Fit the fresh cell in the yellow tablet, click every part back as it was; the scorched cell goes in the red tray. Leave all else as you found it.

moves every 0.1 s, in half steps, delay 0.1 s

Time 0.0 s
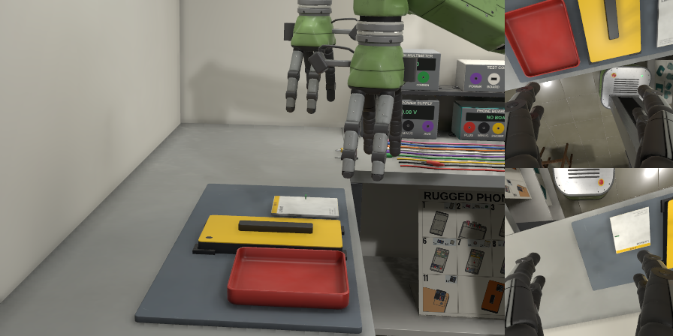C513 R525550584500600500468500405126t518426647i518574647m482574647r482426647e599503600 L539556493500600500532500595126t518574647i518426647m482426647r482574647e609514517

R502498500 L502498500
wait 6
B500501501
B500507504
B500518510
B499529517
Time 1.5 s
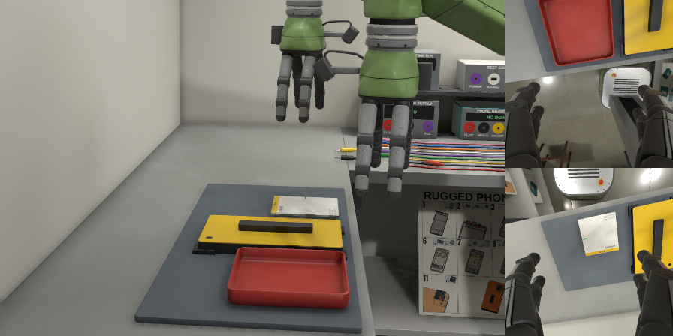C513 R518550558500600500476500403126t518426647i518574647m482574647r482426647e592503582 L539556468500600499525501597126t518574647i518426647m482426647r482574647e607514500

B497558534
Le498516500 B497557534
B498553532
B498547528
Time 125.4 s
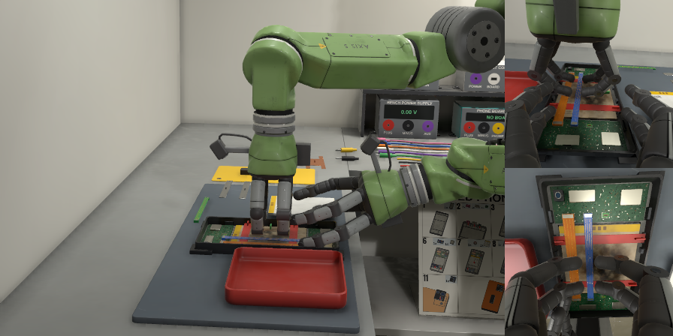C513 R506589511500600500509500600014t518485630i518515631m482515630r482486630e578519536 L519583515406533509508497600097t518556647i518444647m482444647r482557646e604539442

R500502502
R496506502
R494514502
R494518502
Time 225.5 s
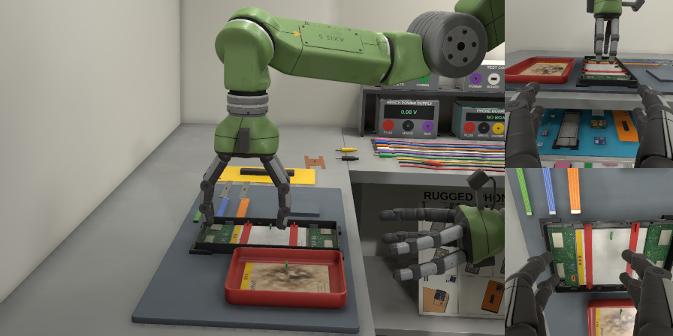C513 R497583516500600500600500492110t519436649i518562650m482561650r482439650e571521536 L550588501402517507508500600126t518574647i518426647m482426646r482574647e598539432

Rt500493498i500508498m500509498r500490498
Rt500497499r500496499
hold
R502498504t500505500i500496500m500496500r500504500
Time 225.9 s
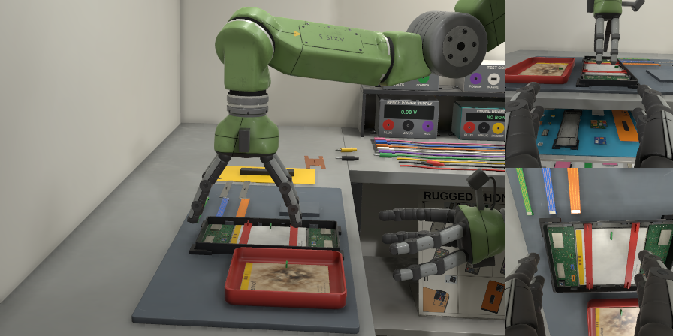C513 R497583516500600500600500492126t519425647i518575647m482575647r482425647e571521536 L550588501402517507508500600126t518574647i518426647m482426646r482574647e598539432

R502492514t500511500i500490500m500490500r500509500
R501488524t500512500i500488500m500488500r500512500
R499490532t500509499i500490499m500490499r500510499
R501496536t500506500i500490500m500490500r500509499
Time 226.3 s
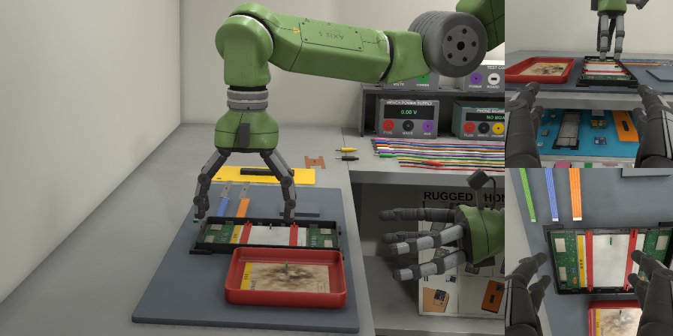C513 R497581519499600500600501492110t519437647i518563647m482563647r482437648e572521537 L550588501402517507508500600126t518574647i518426647m482426646r482574647e598539432

R501498536t500505500i500489500m500489500r500510499
R501498536t500505500i500489500m500489500r500511500
R499498536t500506500i500489500m500489500r500512500
R501498534t500507500i500489500m500489500r500512500
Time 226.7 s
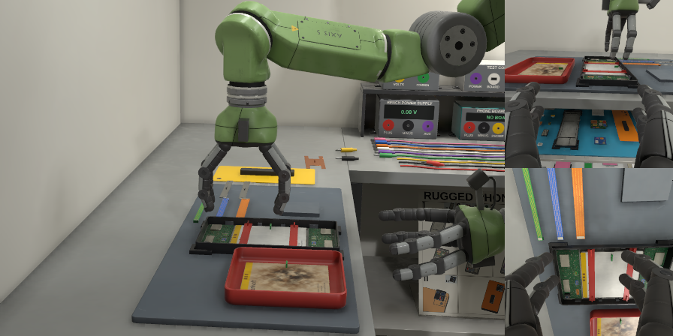C513 R496581526500600500600500492089t518445647i518550647m482550647r482449647e572521540 L550588501402517507508500600126t518574647i518426647m482426646r482574647e598539432

R501498534t500508500i500489500m500489500r500512500
R501500536t500508500i500488500m500489500r500512500
R501500536t500509500i500488500m500488500r500512500
R501498536t500509500i500488500m500488500r500512500
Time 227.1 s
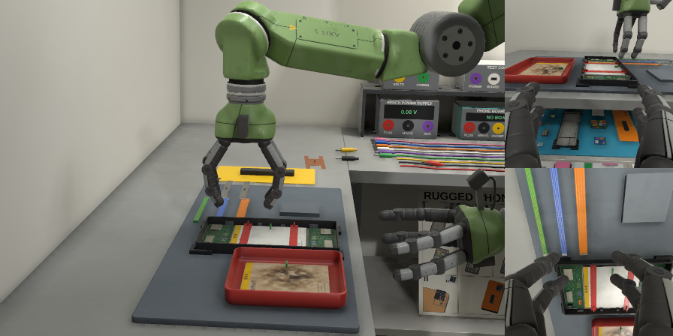C513 R496581534500600500600500492066t518455647i518537647m482537647r482464647e573521542 L550588501402517507508500600126t518574647i518426647m482426646r482574647e598539432

R499498534t500510500i500488500m500488500r500512500
R499498534t500512500i500487500m500487500r500512500
R501498534t500512500i500488500m500487500r500512500
R501500536t500512500i500494500m500494500r500506500
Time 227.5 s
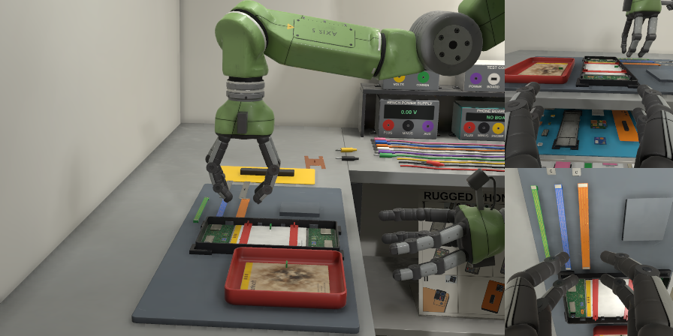C513 R496581541500600500600500492037t518468647i518522647m482522647r482478647e573521545 L550588501402517507508500600126t518574647i518426647m482426646r482574647e598539432

R501502536t500513500i500495500m500495500r500505500
R501504534t500502499i500496499m500496499r500503499
R501506532t500511495i500480492m500480492r500520492
R499512528t500504500i500499500m500499500r500501500
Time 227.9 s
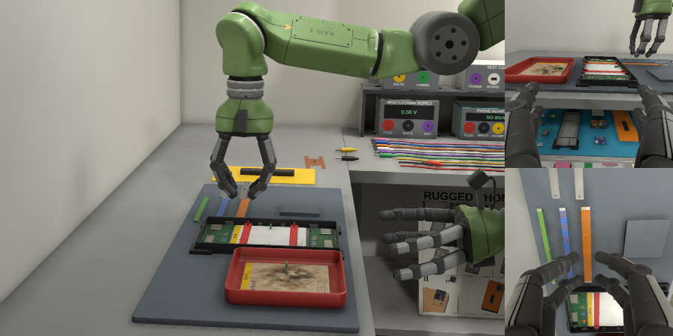C513 R496582549500600500600500492019t518479646i518514646m482514646r482485646e573521547 L550588501402517507508500600126t518574647i518426647m482426646r482574647e598539432

R500520516t500502502
R502522504t500500502i500509503
R504514500
hold
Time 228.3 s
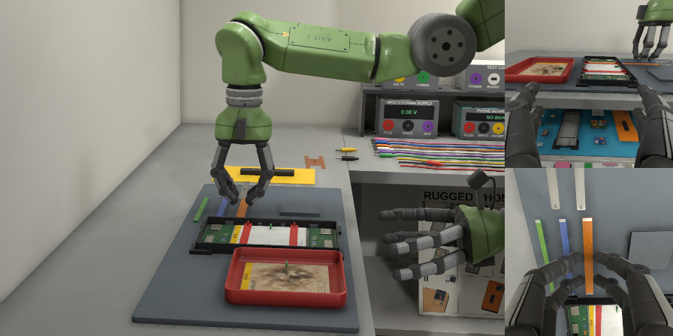C513 R495586552500600500600500492014t518484647i518514646m482514647r482486646e573522548 L550588501402517507508500600126t518574647i518426647m482426646r482574647e598539432

Rm500501500
hold
R502500498
R502506498
R500512500
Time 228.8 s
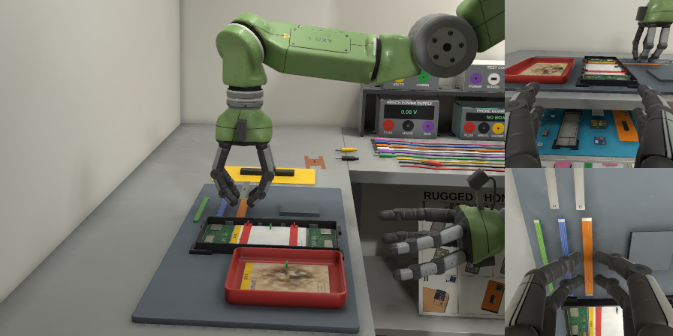C513 R495586551500600500600500492014t518485646i518515646m482515647r482485647e573522548 L550588501402517507508500600126t518574647i518426647m482426646r482574647e598539432

R500514500
R500510500
R502506500
hold
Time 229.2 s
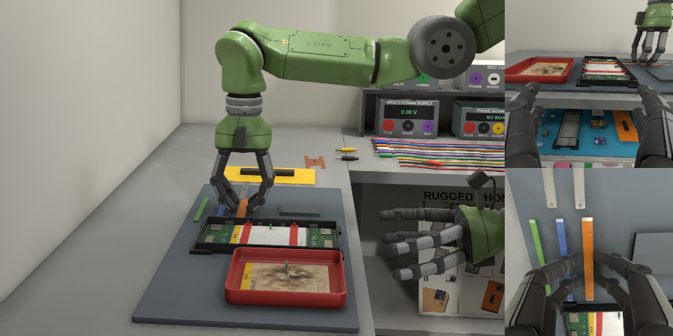C513 R495589551500600500600500492014t518485646i518515646m482515647r482485647e573523548 L550588501402517507508500600126t518574647i518426647m482426646r482574647e598539432

hold
Rm500499500r500501500
R502500500t500504500i500495500m500494500r500505500
hold
Rt500504500i500495500m500494500r500505500
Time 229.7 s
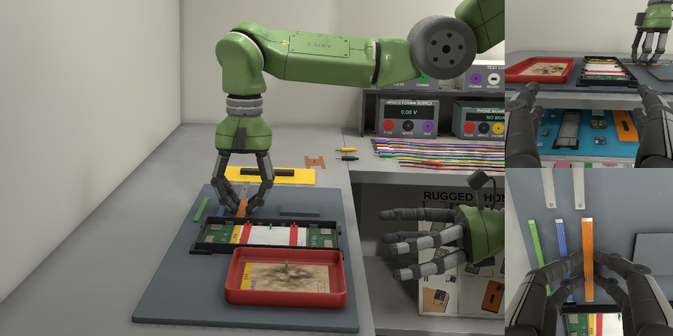C513 R495589552500600500600500492010t518487646i518513647m482512647r482488647e573523548 L550588501402517507508500600126t518574647i518426647m482426646r482574647e598539432

Rt500504500i500495500m500499500r500501500
Rt500504500i500495500m500499499
Rt500505500i500495500
Rt500505500i500495499
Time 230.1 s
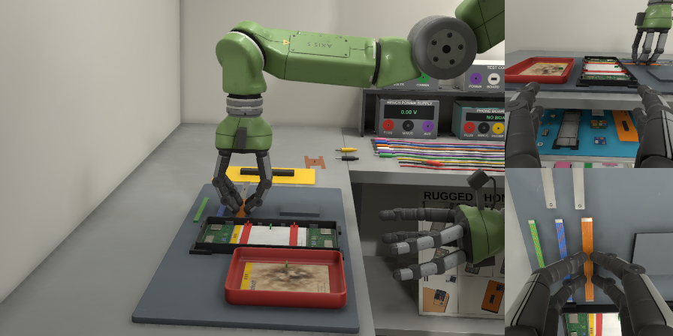C513 R495589552500600500600500492001t518492646i518509647m482510647r482489647e573523548 L550588501402516507508500600126t518574647i518426647m482426646r482574647e598539432

Rt500503499i500493497m500493498r500507498
R502498498t500505497i500488495m500488496r500512496
R502494498t500508495i500485493m500486494r500514494
R502490500
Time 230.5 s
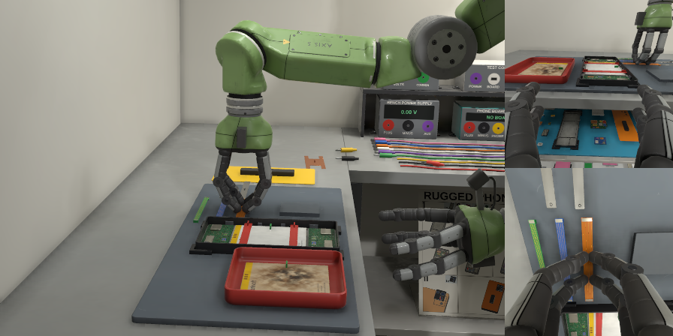C513 R495589551500600500600500492000t518493646i518507647m482508646r482491647e573523548 L550588501402517507508500600126t518574647i518426647m482426646r482574647e598539432

R502482498
R504470490
R504460480500496500500
R509470464500476500500
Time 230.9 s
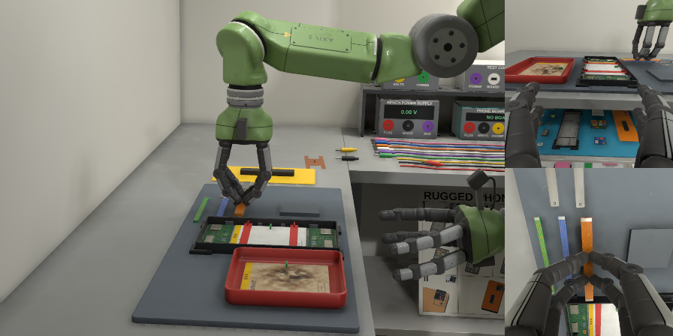C513 R496584550499600500600501492000t518494646i518506647m482508646r482492647e573522548 L550588501402517507508500600126t518574647i518426647m482426646r482574647e598539432

R511482452500456500500e506486486 Le500502500
R513492446500444498500
R513496444500440498500
R513500444498440500500
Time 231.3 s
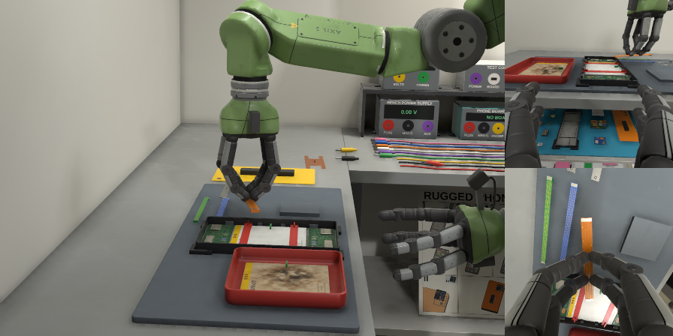C513 R498581539500600501596500530000t518494646i518506647m482508646r482492647e575520544 L550588501402516507508500600126t518574647i518426647m482426646r482574647e598539432

R511500446498440500500
R513498446500440500500
R513498446500440500500
R513498446498440500500
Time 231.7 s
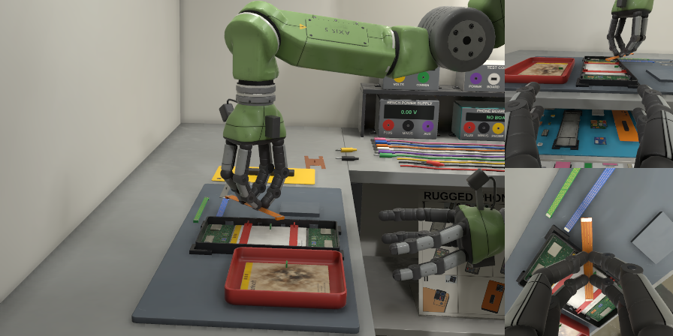C513 R500581529500600500577500563000t518494646i518506647m482508646r482492647e576519542 L550588501402517507508500600126t518574647i518426647m482426646r482574647e598539432

R513500444498440500500
R513500444498440500500
R513500446500440500500
R511498450500442502500
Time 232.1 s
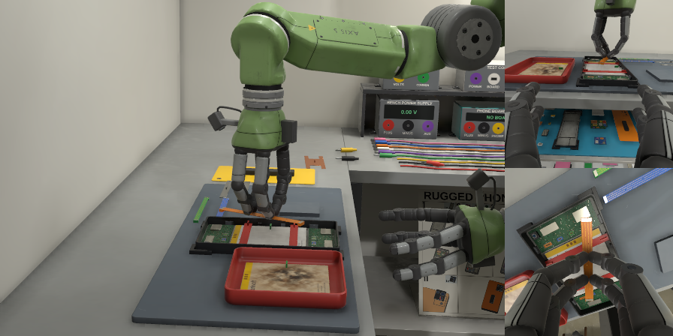C513 R503581517500600500543500590000t518494646i518506647m482508646r482492647e577519538 L550588501402517507508500600126t518574647i518426647m482426646r482574647e598539432

R511500452500448502500
R511506454498462500500
R509512460498476500500
R507518476498488500500
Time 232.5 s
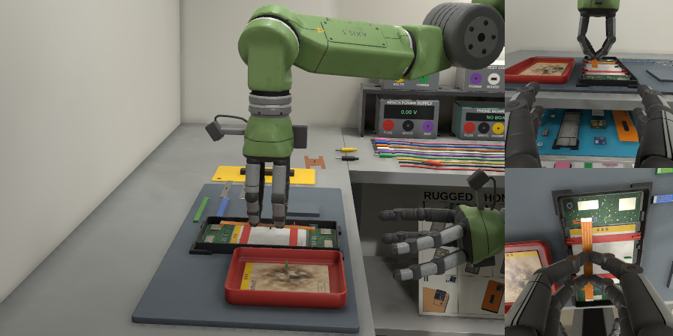C513 R505582507500600500511500599000t518494646i518506647m482508646r482492647e577518535 L550588501402516507508500600126t518574647i518426647m482426646r482574647e598539432

R504520490
R502514500500500500500
R502504502
hold
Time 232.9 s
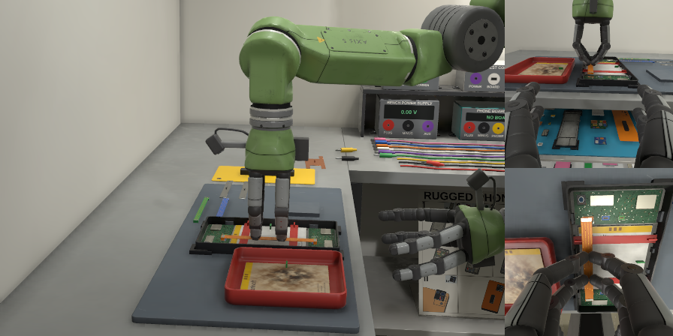C513 R505586505500600500507500600000t518494646i518506647m482508646r482492647e577519534 L550588501402517507508500600126t518574647i518426647m482426646r482574647e598539432

hold
hold
R500502500
R498504502500502498500
R500506502
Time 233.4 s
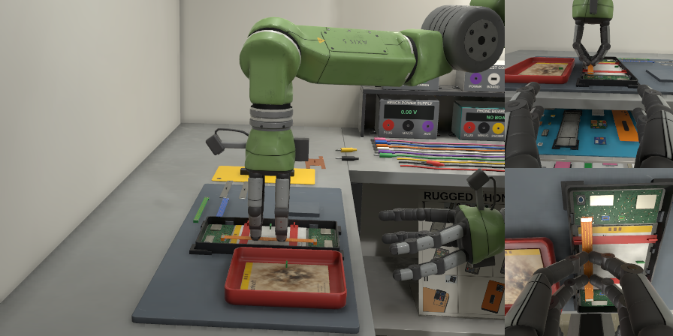C513 R505586505500600500508500600000t518494646i518506647m482508646r482492647e577519534 L550588501402517507508500600126t518574647i518426647m482426646r482574647e598539432

R502504502
R504504502
R502502500
R502502500
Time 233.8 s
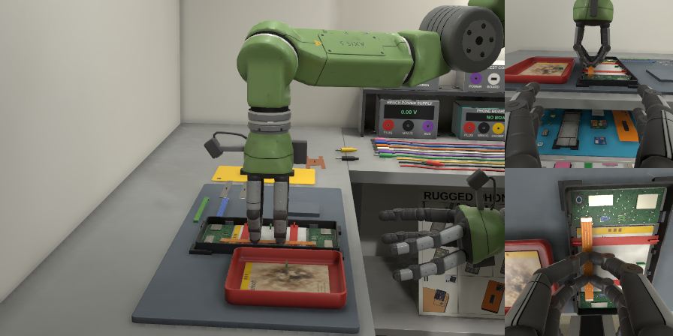C513 R505587506501600500508500600000t518494646i518506647m482508646r482492647e576519534 L550588501402517507508500600126t518574647i518426647m482426646r482574647e598539432

R502502500
R502502500
R502502500
hold
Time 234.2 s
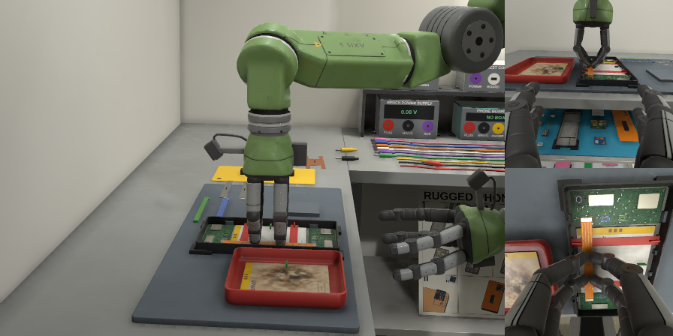C513 R505588505501600500508500600000t518494646i518506647m482508646r482492647e576519534 L550588501402517507508500600126t518574647i518426647m482426646r482574647e598539432

hold
R502504500
R502506500
R502510502
R504514502
R504518502
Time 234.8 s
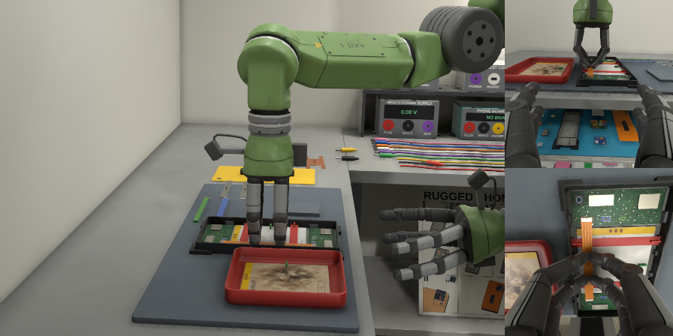C513 R505588505501600500508500600000t518494646i518507647m482508646r482492646e576519534 L550588501402516507508500600126t518574647i518426647m482426646r482574647e598539432

R504520502
R504522502
R504524502
hold
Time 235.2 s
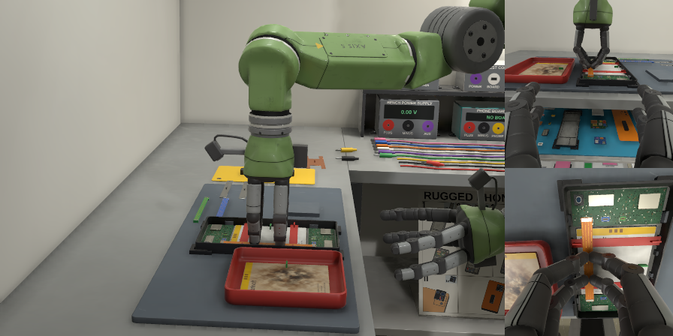C513 R505588505500600499509501600000t518494646i518507646m482507646r482492646e576519534 L550588501402516507508500600126t518574647i518426647m482426646r482574647e598539432

R504522502
R504512502
R502502502
R502498500
hold
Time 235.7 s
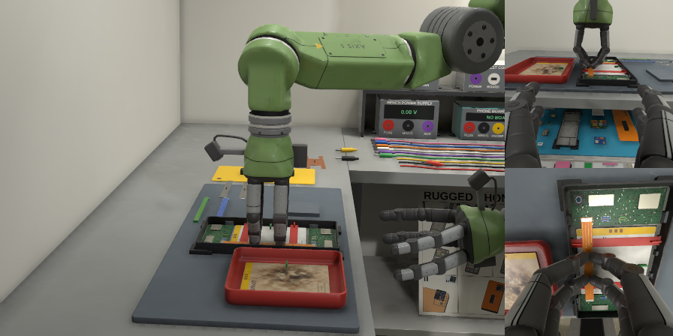C513 R505588505500600500508500600000t518494646i518507646m482507646r482492646e576519534 L550588501402516507508500600126t518574647i518426647m482426646r482574647e598539432

hold
hold
hold
hold
